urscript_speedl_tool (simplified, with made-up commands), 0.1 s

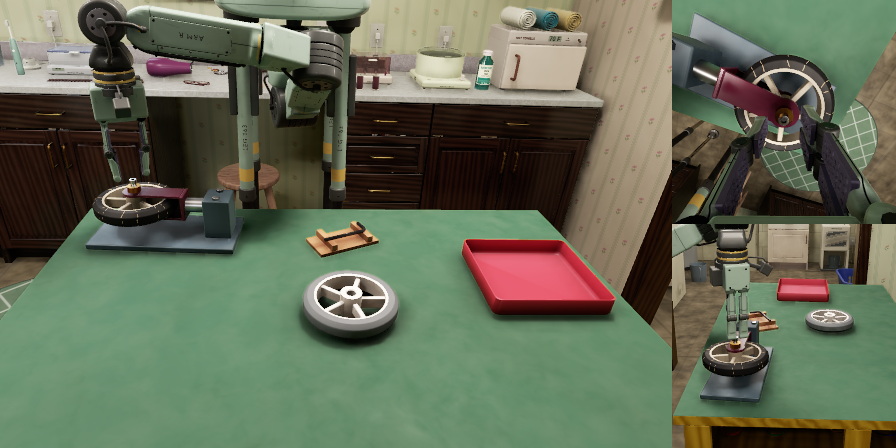R -360 343 817, 0 100 0, -90 0 -44, 36. Base. Camera 486, 2 48 88, 100 -4 0

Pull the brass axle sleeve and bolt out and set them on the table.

speedl(in_tool([-0.001, 0.001, 0.035, 0.00, 0.00, 0.00]), a=5)
rq_move(179)
set_base([0.000, 0.000, 0.00])
